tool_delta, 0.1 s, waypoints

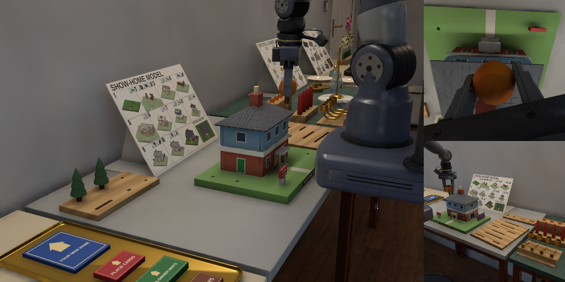R 202 256 1255, -2 100 0, -16 0 -99, 48. Base. Camera 509, 0 30 95, 100 1 0

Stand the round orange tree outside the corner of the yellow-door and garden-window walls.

R544429500501501519491 B500501500
